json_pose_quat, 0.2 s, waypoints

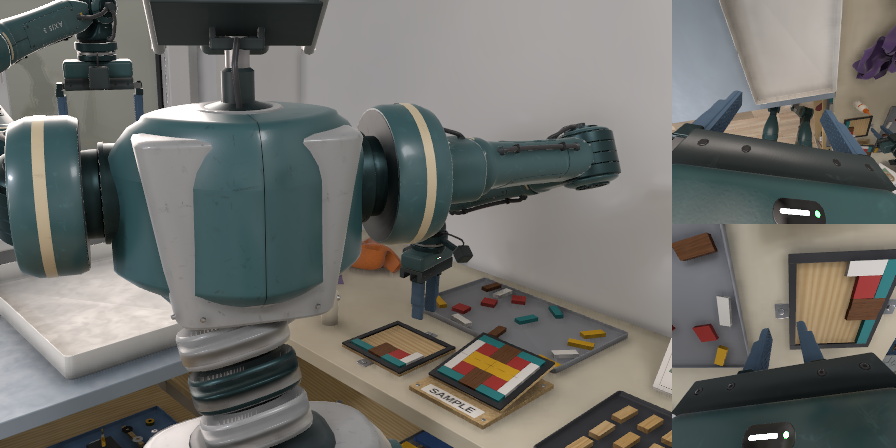R 340 -396 51, 0 1 -100, -56 83 1, 36. L 527 148 376, 0 0 -100, 0 -100 0, 110. Base. Camera -805 153 611, 91 -30 -30, -31 -95 1
{"right": {"position": [0.340, -0.396, 0.051], "rotation": [0.000, -0.295, 0.955, 0.004], "gripper": 0.036}, "left": {"position": [0.527, 0.148, 0.376], "rotation": [0.000, 1.000, 0.001, 0.001], "gripper": 0.110}, "base": [0.000, 0.000, 0.000]}

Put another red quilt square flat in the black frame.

{"right": {"position": [0.369, -0.494, 0.051], "rotation": [0.000, -0.333, 0.943, 0.000]}, "left": {"position": [0.527, 0.148, 0.375]}}
